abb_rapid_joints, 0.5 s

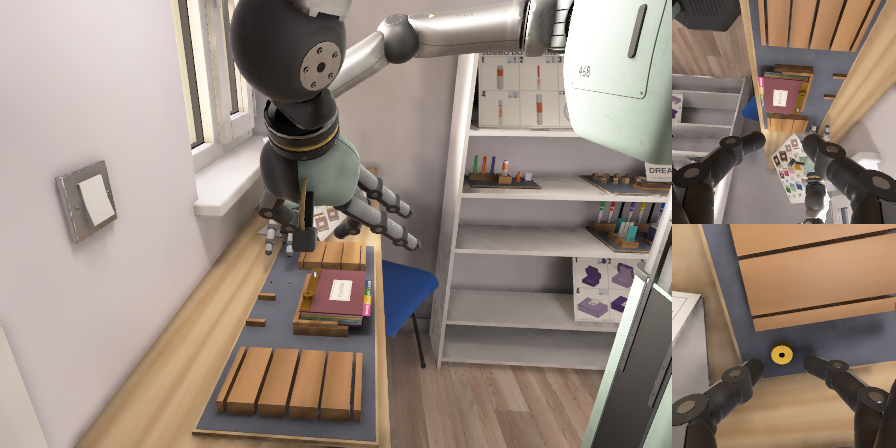R joints 89 22 -124 59 -59 16 47, 646 -245 47, 0 1 -100, 9 100 1, 31, tips 0 -25 145, 23 100 132, 0 24 147, -23 102 129. L joints 99 62 -97 103 -65 30 -42, 522 214 272, -1 -57 -82, 100 -2 0, 30, tips 0 25 145, 23 -103 129, 0 -23 146, -23 -97 134. Torso joints 854. Base. Camera 473 642 455, 7 -92 -38, -100 -7 0
T_ROB_R: MoveAbsJ [89.2,22.0,-124.0,59.5,-58.8,16.2,47.4], vmax, fine, tool0;
T_ROB_R: g_MoveTo 31.1;
T_ROB_R: Set_thumb [0.0,-25.2,145.1];
T_ROB_R: Set_index [23.0,99.7,131.8];
T_ROB_R: Set_middle [0.0,23.6,146.6];
T_ROB_R: Set_ring [-23.0,102.3,129.3];
T_ROB_L: MoveAbsJ [99.0,61.7,-97.2,103.4,-64.5,29.7,-42.3], vmax, fine, tool0;
T_ROB_L: g_MoveTo 30.0;
T_ROB_L: Set_thumb [0.0,24.7,145.0];
T_ROB_L: Set_index [23.0,-102.9,128.8];
T_ROB_L: Set_middle [0.0,-23.0,146.2];
T_ROB_L: Set_ring [-23.0,-97.2,133.9];
Set_torso [853.7];
Set_base [0.0,0.0,0.0];

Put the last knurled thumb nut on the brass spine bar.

T_ROB_R: MoveAbsJ [86.5,21.2,-123.8,57.0,-57.2,15.4,46.6], vmax, fine, tool0;
T_ROB_R: Set_index [23.0,103.7,127.9];
T_ROB_R: Set_middle [0.0,23.8,147.0];
T_ROB_R: Set_ring [-23.0,102.3,129.4];
T_ROB_L: MoveAbsJ [99.6,61.6,-98.4,103.4,-63.7,29.8,-42.2], vmax, fine, tool0;
T_ROB_L: g_MoveTo 30.1;
T_ROB_L: Set_thumb [0.0,24.6,145.1];
T_ROB_L: Set_index [23.0,-102.8,128.9];
T_ROB_L: Set_middle [0.0,-23.1,146.2];
T_ROB_L: Set_ring [-23.0,-102.4,129.0];
Set_torso [856.3];
Set_base [0.0,0.1,0.0];
